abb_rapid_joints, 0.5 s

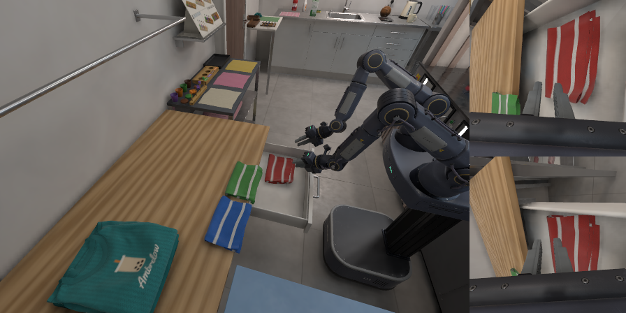R joints -2 63 7 105 32 -43 -131, 592 -100 859, 74 0 -67, -67 0 -74, 17. L joints -12 64 -14 105 -21 -36 106, 587 69 857, 69 -36 -62, -67 0 -74, 17. Torso joints 584. Base. Camera 669 901 1650, 21 -69 -69, -96 -29 0
T_ROB_R: MoveAbsJ [-2.3,63.4,7.2,104.6,32.5,-43.3,-131.5], vmax, fine, tool0;
T_ROB_R: g_MoveTo 17.0;
T_ROB_L: MoveAbsJ [-12.0,63.7,-14.4,104.6,-21.4,-35.7,105.9], vmax, fine, tool0;
T_ROB_L: g_MoveTo 17.2;
Set_torso [583.9];
Set_base [0.0,0.0,0.0];

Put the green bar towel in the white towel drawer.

T_ROB_R: MoveAbsJ [-2.5,63.6,7.1,104.4,32.8,-43.3,-131.6], vmax, fine, tool0;
T_ROB_L: MoveAbsJ [-11.7,63.7,-14.3,104.5,-21.8,-35.7,106.0], vmax, fine, tool0;
Set_base [7.5,47.1,0.0];
